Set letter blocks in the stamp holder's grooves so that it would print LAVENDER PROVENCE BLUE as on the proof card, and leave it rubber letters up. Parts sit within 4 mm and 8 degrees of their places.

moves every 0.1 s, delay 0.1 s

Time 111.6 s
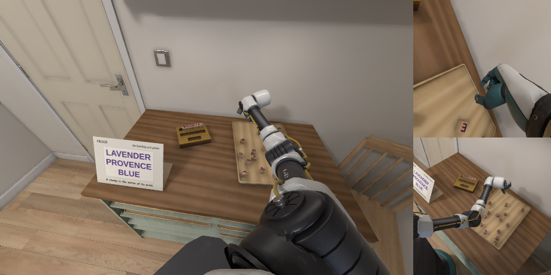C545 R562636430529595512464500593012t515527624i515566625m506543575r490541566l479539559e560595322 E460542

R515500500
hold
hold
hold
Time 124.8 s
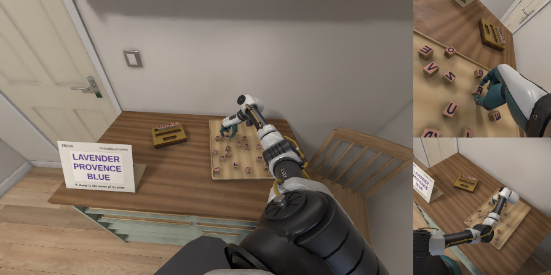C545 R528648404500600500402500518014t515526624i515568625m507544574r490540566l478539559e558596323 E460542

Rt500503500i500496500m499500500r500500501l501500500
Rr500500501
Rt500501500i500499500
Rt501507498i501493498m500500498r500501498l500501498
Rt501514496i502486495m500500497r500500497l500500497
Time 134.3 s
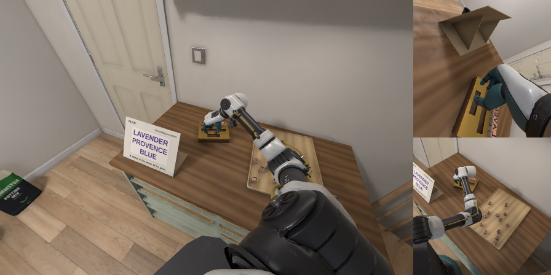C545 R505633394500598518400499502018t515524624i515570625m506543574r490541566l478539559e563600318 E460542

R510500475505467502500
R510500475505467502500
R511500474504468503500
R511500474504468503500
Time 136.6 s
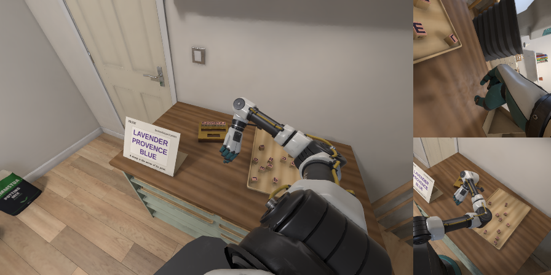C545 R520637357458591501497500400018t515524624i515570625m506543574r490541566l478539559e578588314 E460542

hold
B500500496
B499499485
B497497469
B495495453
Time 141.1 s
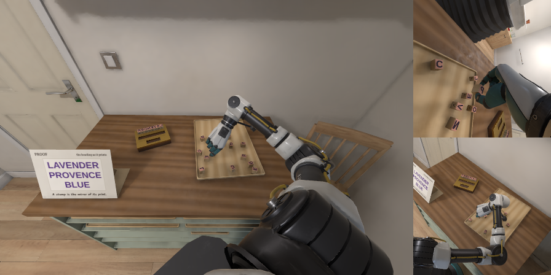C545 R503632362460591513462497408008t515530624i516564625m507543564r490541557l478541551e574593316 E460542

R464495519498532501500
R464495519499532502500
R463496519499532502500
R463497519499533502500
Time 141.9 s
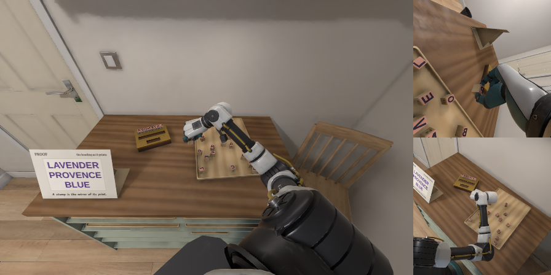C545 R477631379478591535406490468009t515530624i516564625m507544563r490543556l478542551e557610312 E460542

R463500519500533502500
R463500520501533502500
R463500519501532501500
R463501519501533502500
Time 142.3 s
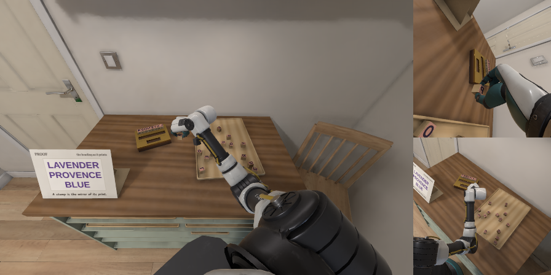C545 R462631388493591541402486515009t515530624i516564625m507544563r490543556l478542551e526623305 E460542

R463502519501533502500
R465502519502532501500
R465502519502531501500
R467502517502529501500
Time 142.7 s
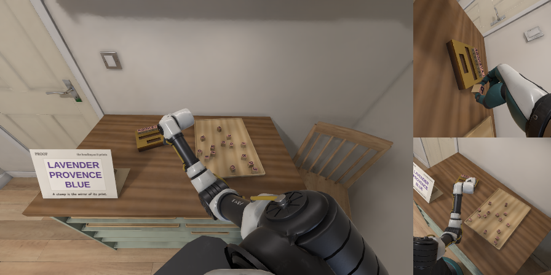C545 R451632395507591541414484549009t515530624i516564625m507544563r490543556l478542551e507622301 E460542

R470502514502526501500
R476501511502520500500
R484500507502514499500
R491499504502508499500
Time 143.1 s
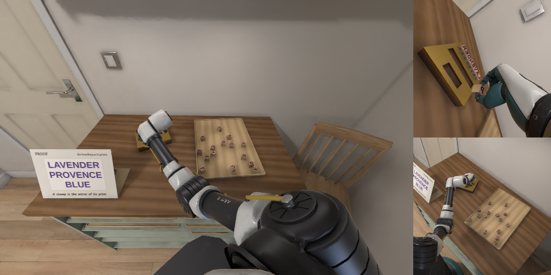C545 R441633401519591538435482574009t515530624i516564625m507544563r490543556l478542551e488613300 E460542

hold
R499498499501501500500
hold
hold
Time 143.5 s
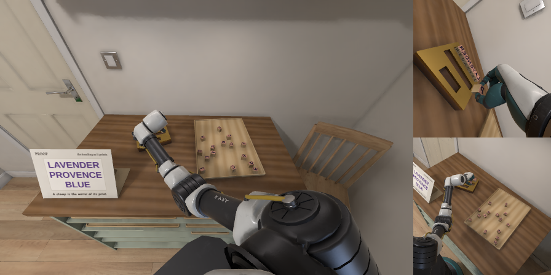C545 R440633402520590539438481576009t515530624i516564625m507544563r490543556l478542551e487612300 E460542

hold
hold
R501498498
hold
R501498498t503514496m500501500
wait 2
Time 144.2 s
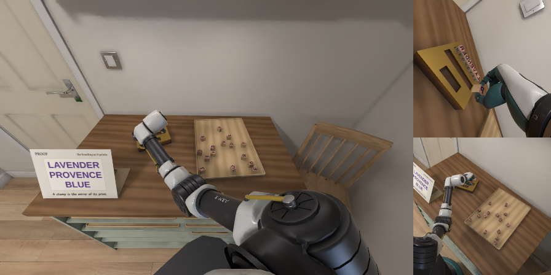C545 R440633402520590539438481576009t516530624i516564625m507545563r490543556l478542551e487612300 E460542

B502503497
B507511491
B514523481
B521535471
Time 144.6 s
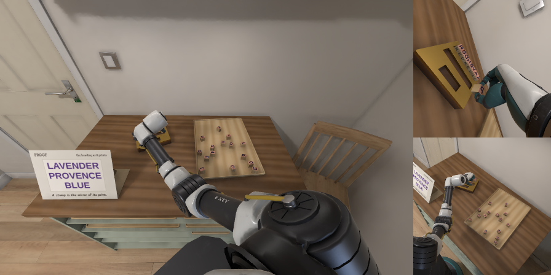C545 R439633401520590539438481576009t517530624i516564625m507545563r490543556l478542551e483612300 E460542

B527544463
B532551458
B535555455
B535555454
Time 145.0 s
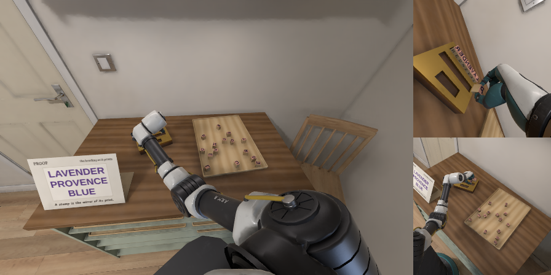C545 R439633401520590539438481576009t517530624i516564625m507545563r490543556l478542551e486612300 E460542

Rt500514496 B532551457
B528545462
B523536469
B516526478
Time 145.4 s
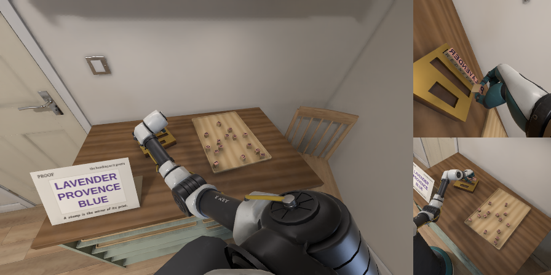C545 R441633402520590539438481576009t516530624i516564625m507545563r490543556l478542551e489612301 E460542

B508513489
hold
hold
hold
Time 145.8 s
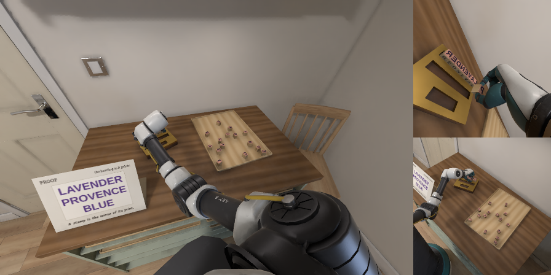C545 R441633402520590539438481576009t516530624i516564625m507545563r490543556l478542551e489613300 E460542

hold
hold
hold
hold
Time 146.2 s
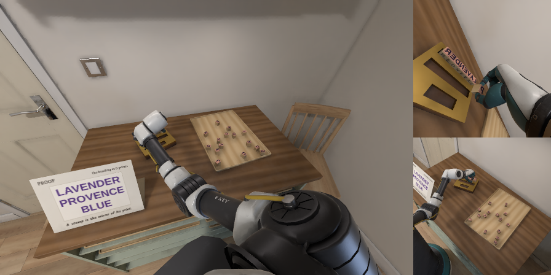C545 R440633401520590539438481576009t516530624i516564625m507545563r490543556l478542551e487612300 E460542

hold
hold
hold
R503508502
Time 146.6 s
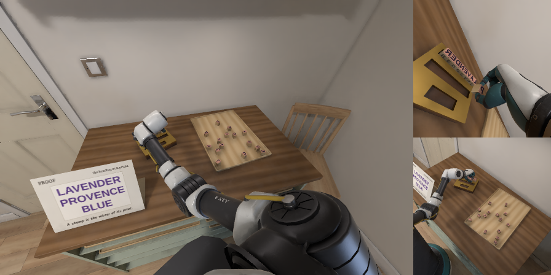C545 R440633402520590539438481576009t516530624i516564625m507545563r490543556l478542551e487612300 E460542

R505517505501501500500
R506520505
R504515502
R501509499501500500500
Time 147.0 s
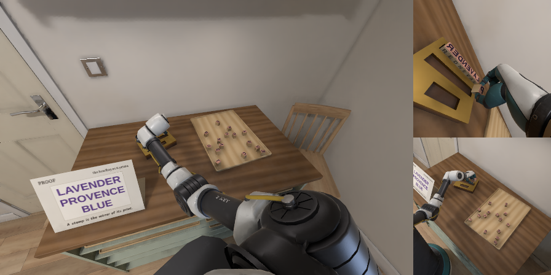C545 R441639403520590539439481577009t516530624i516564625m507545563r490543556l478542551e489613301 E460542

R500505498
R500503497500500499500
R501502497498500498500
R500501499495500496500
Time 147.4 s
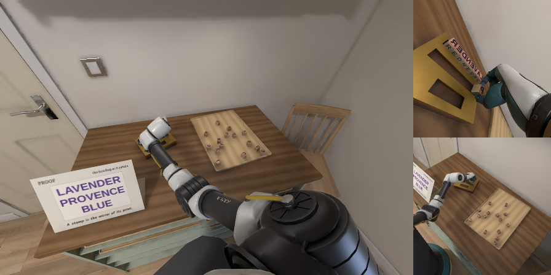C545 R442642403521590539439481576009t516530624i516564625m507545563r490543556l478542551e489614300 E460542

R499501502491500493500
R499502503490500492500
R499502503491500492500
R499501501494500495500
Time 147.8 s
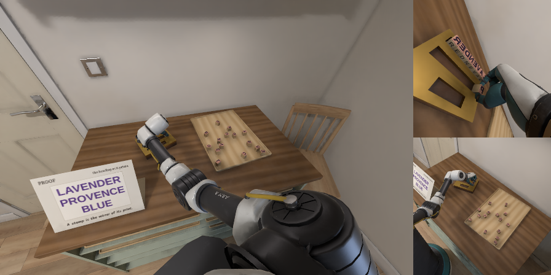C545 R442644404529591529437495578009t516530624i516564625m507545563r490543556l478542551e485607305 E460542

hold
hold
hold
Rt501507498i501492498
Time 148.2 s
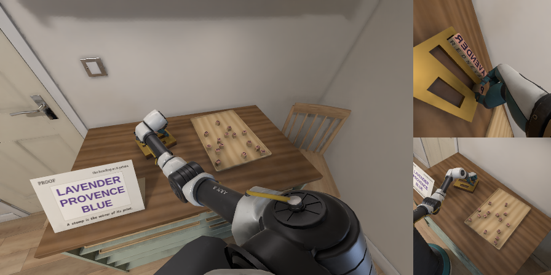C545 R442644404532591526437500578009t516530624i516564625m507545563r490543556l478542551e484605307 E460542

R500498499t500499500i500499500
Rt500498500i500502500
Rt500498500i500503500
Ri500502500
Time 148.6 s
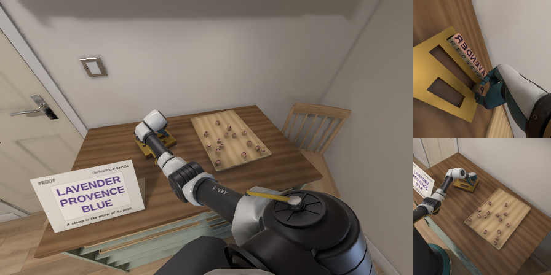C545 R442644404532591526437500578013t515528624i516566625m507545563r490543556l478542551e485605307 E460542

hold
hold
hold
R500494499
R500488498
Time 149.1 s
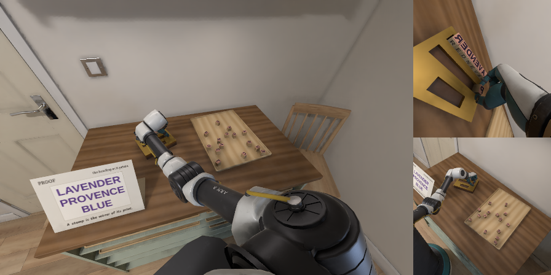C545 R442644404532591526437500578013t515528624i516567625m507545563r490543556l478542551e484605307 E460542

R501480498t500499500m500499502r500499502l500499501
R503474498500499500500t500498500i500501500m500499506r500499504l500499503
R512474498499497501500t499497500i499502500l501498506
R524477499498494502500i499502500m500500506r500499506
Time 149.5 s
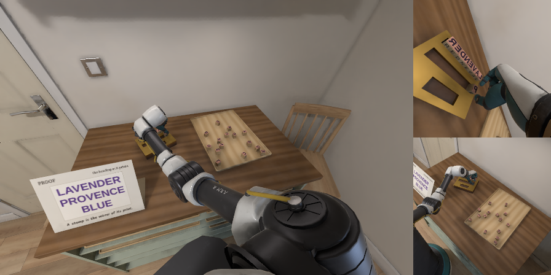C545 R443637404531591526437500577015t515526624i516568625m507544567r490542559l478540553e484604307 E460542

R539485498496490503500m500500505
R551490498495487504500i500501500m500499504r500499505l500500502
R559494497494484505500m500500502r499500502l500500502
R564496497493483505500t500499501m500500502r500500502
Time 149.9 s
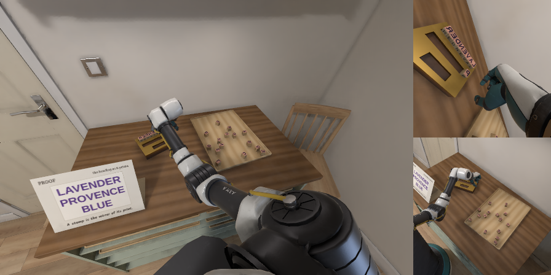C545 R458632404524594525427500568017t515525624i515570625m507543573r491540565l479539557e496610309 E460542

R566496496492482505500r500500501l500500502
R567497496492483504500
R567498496492483504500
R567499496491484504500
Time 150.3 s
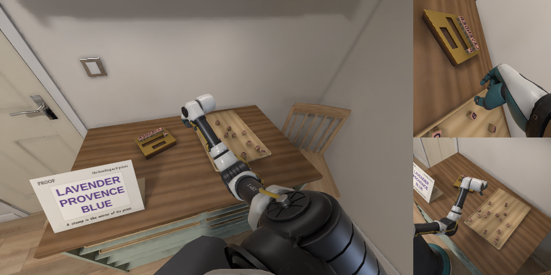C545 R482632403513597521413501549018t515524625i515570625m507544574r490540566l478539560e524614315 E460542

R567500496491485504500
R567501496491486504500
R567503495491487503500
R567504494492487503500
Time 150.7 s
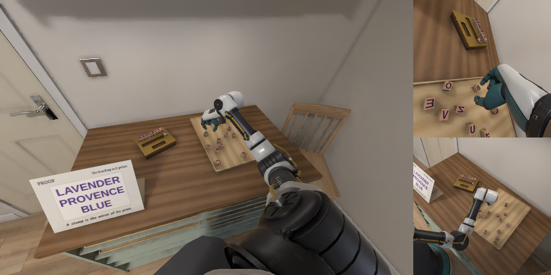C545 R506633401505599512405501531018t515524625i515570625m507544574r490540566l478539560e555604319 E460542

R567506493492487503500
R566507493492488502500
R565508492492489502500
R563509491492489501500
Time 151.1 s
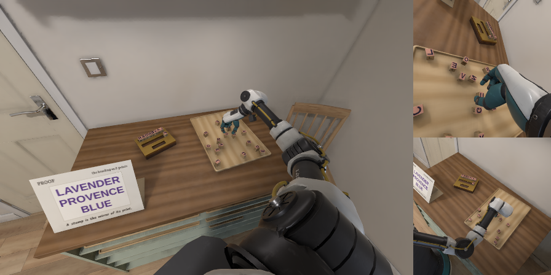C545 R531636399501600502401501514018t515524625i515570625m507544574r490540566l478539560e571590319 E460542

R556509491493490501500
R549508491494491500500
R537506491496493499500
R525504492497495499500
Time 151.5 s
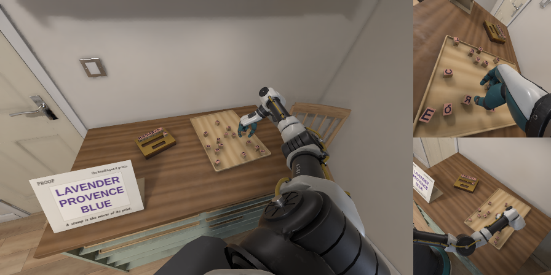C545 R552640396499600494400499501018t515524625i515570625m507544574r490540566l478539560e570585322 E460542

R513502494498497499500
R505500496
hold
hold
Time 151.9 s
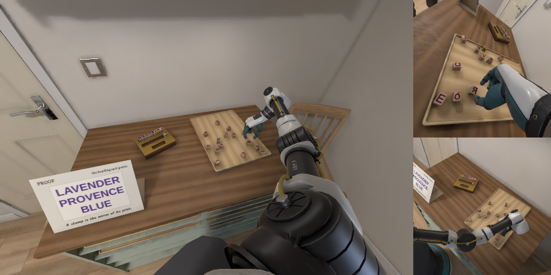C545 R558641395500600492400500498018t515524625i515570625m507544574r490540566l478539560e565584325 E460542

hold
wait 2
R497497495
hold
hold
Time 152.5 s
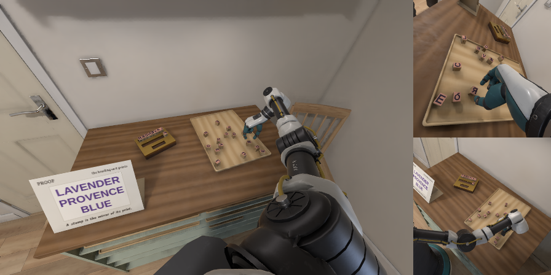C545 R557641394500600492400500498018t515524625i515570625m507544574r490540566l478539560e566584325 E460542

hold
R498502496
R497507495
R497510495500499500500
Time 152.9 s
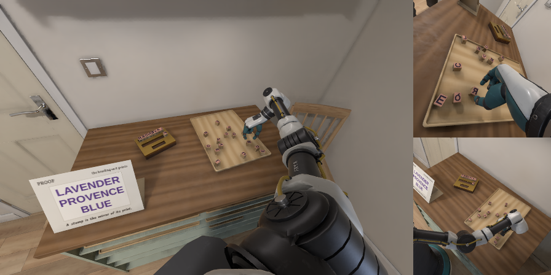C545 R557642394500600492400500498018t515524625i515570625m507544574r490540566l478539560e567585324 E460542

R498510495
R499510496
R499510496t501506500i500495500
R499506496t500506500i500491500
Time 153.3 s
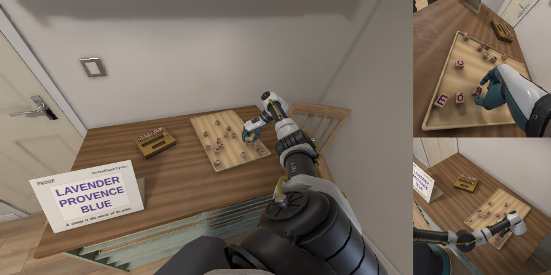C545 R556647393500600491400500497018t515524625i515570625m507544574r490540566l478539560e565586324 E460542

R499502496t500506500i500496500
Rt500505500i500498500
R499499497t501507498i501495498m499500499r500500499l501500499
Rt501512496i502487496m500500497r500500497l501500497
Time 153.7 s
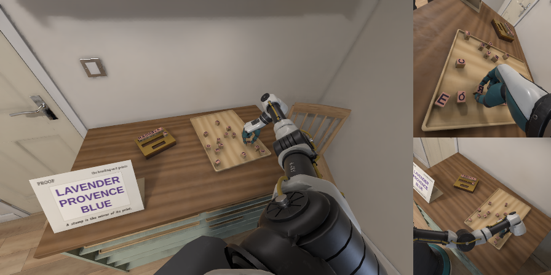C545 R556648393500600492400500497010t515530625i515565625m506544574r490540566l479539560e564587325 E460542

Rt502516494i503482494
R499498497i502484495m500500497r500500497l501500497
Ri502484495m500500497r500500497
Rm500500497r500500497l500500498
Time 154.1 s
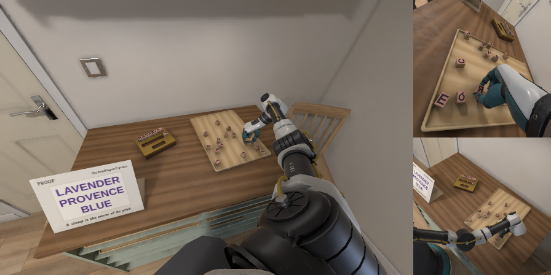C545 R556648393500600492400500497009t515530624i515564625m507544570r490540562l479539556e564587325 E460542

R499493497m500500497r500500497l500500498
R499485497
R498475497500501500500m500500497r500501497l500501498
R496467497
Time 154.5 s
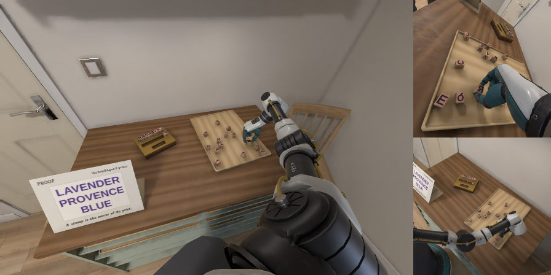C545 R556646393500600492400500497009t515530624i515564625m507544567r491540559l479539554e565586324 E460542

R488465498500502500500m500500497l500501498
R477470499499504501500m500500497r499501498
R462480499499506501500
R450489500498509502500
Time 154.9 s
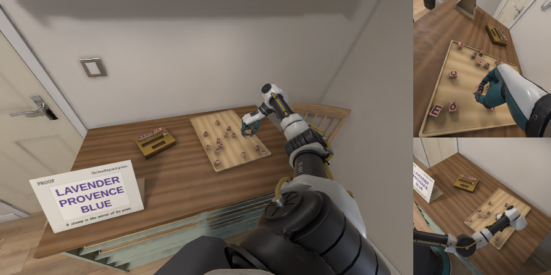C545 R550635394500600491400500501009t515530624i515564625m507544563r490541557l479541552e571583322 E460542

R441494502499510502500m500501499r500502499l500501499
R436496503499512502500
R433496504500512502500
R433497504500513502500
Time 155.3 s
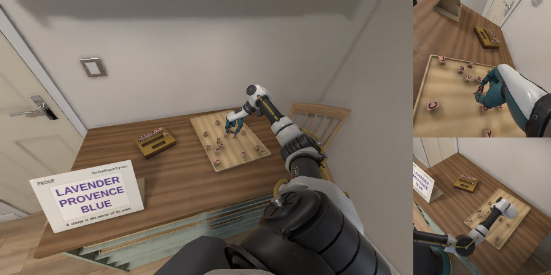C545 R528633395497599489401498514009t515530624i515564625m507545562r490543556l478542551e569588321 E460542

R434498505501513502500
R433499504501514502500
R434500504502515503500
R434500504502515503500
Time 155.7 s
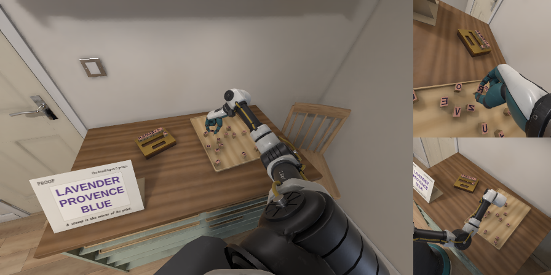C545 R503633397492599490405496532009t515530624i515564625m507545562r490543555l478542551e557598322 E460542

R435499503503515503500
R435499502503516503500
R435500501503517503500
R434500500504517503500
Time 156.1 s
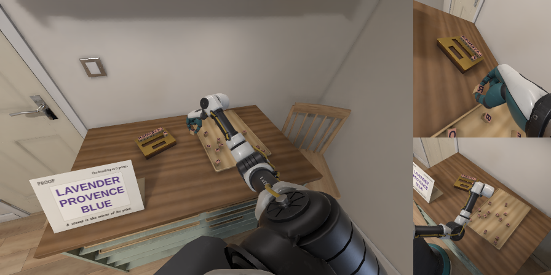C545 R478633399487599495414491550009t515530624i515564625m507545562r490543555l478542551e538608320 E460542

R434500499504517503500
R435499499505517503500
R442499499504516502500
R449499498504515502500
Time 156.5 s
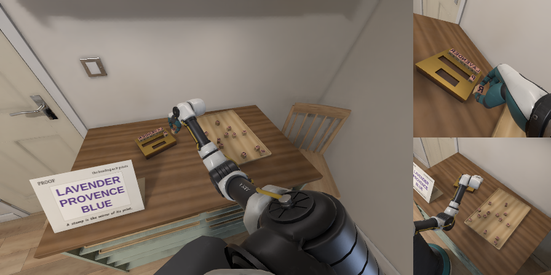C545 R453633400482598503428485568009t515530624i515564625m507545562r490543556l478542551e515613315 E460542

R460499498503512502500
R472499498503508501500
R484499499502505500500
R494499499501502500500
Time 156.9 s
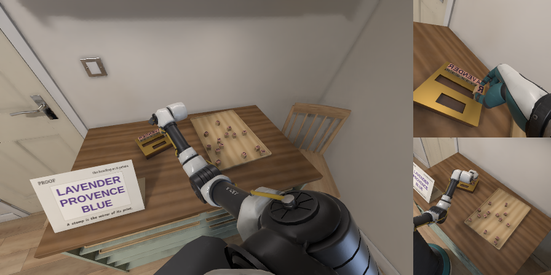C545 R439633400481598509439481577009t515530624i515564625m507545562r490543556l478542551e499612310 E460542

Rt501515496
hold
hold
hold
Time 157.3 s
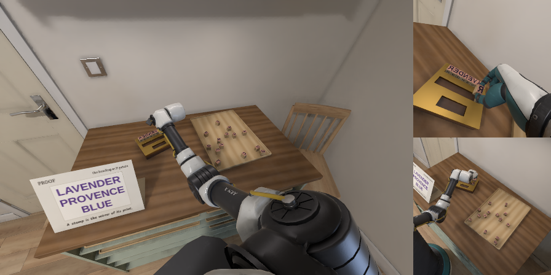C545 R438634400481598510440481577009t515530624i515564625m507545562r490543556l478542551e498612309 E460542

hold
hold
R501499500
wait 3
R501506499500499500500
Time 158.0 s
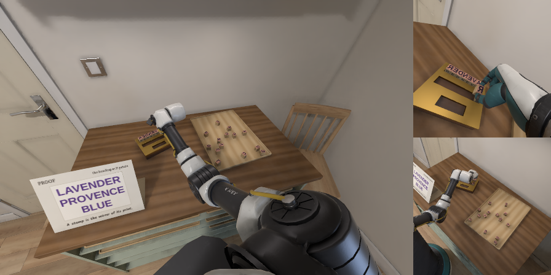C545 R438634400481598510440481577009t515530624i515564625m507545562r490543555l478542551e498612309 E460542

R502514500501498500500
R502518501
R501514500
R501509499
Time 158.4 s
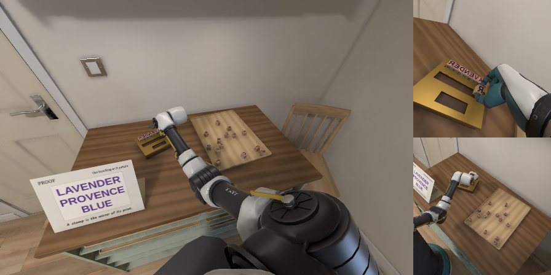C545 R438639401481598510438480576009t515530624i515564625m507545562r490543555l478542551e499613309 E460542

R501506498
R501502497499500499500
R501502497498500498500
R500501499495500495500
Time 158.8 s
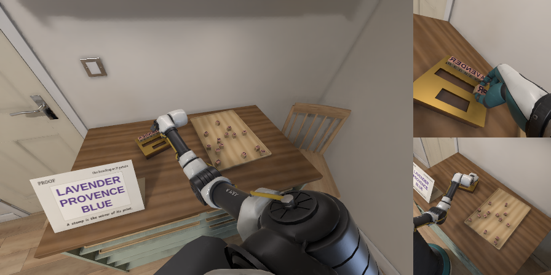C545 R439642401482598509438481576009t515530624i515564625m507545562r490543556l478542551e499613309 E460542

R498502502492500493500
R498502503490500492500
R498503503491500492500
R499500502494500495500
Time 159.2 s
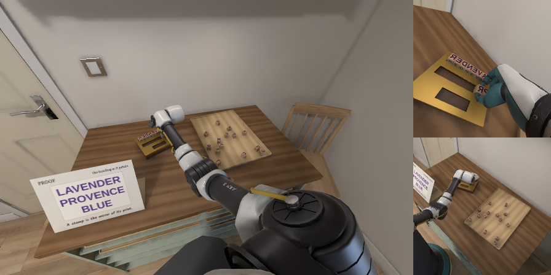C545 R439644401490599499437495577009t515530624i515564625m507545562r490543556l478542551e496607312 E460542

hold
hold
hold
Rt500508498i501491498
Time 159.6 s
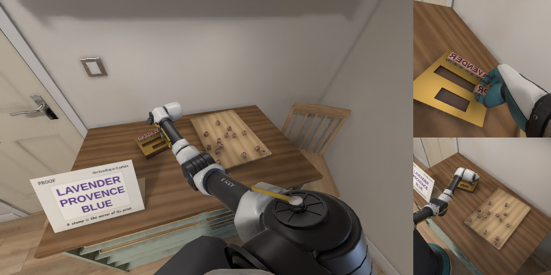C545 R439644402493600495437500578009t515530624i515564625m507545562r490543556l478542551e493603315 E460542

Rt499500500i500499500
Rt500498500i500502500
Rt500497500i500504500
hold
Rt500497500m500500501
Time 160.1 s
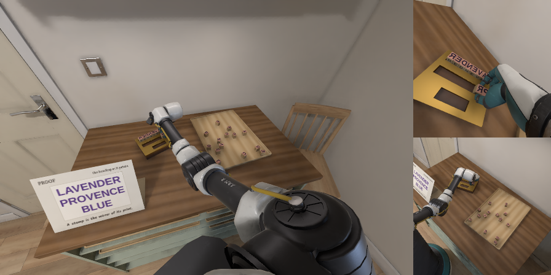C545 R439644402493600495437500578014t515527624i515567625m507545562r490543555l478542551e493603315 E460542

Rm500499505r500499502l500499501
hold
R499495498l500499501
R500488498r500500502l500500502
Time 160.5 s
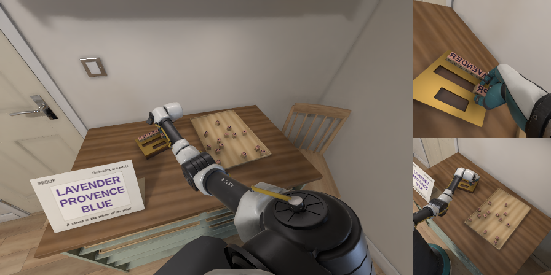C545 R439644402493600495437499578016t515525624i515568625m507544567r490542557l478541551e493603315 E460542

R501480498500499500500m500499503l501499503
R504474497m500498504r500497504l501498504
R511474496500496499500t500499500i500501500r500497504l501499505
R521478493501491499500m500500502r500498504
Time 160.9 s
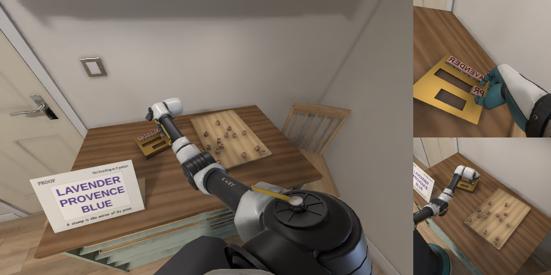C545 R440637402493600495436499577016t515525624i515569625m507542570r490540561l479539555e493602315 E460542

R535485490501486499500m500500502l500501503
R547493486501481499500r500500502l500500502
R555498484501478499500m499501502
R559501483501476498500r500501502
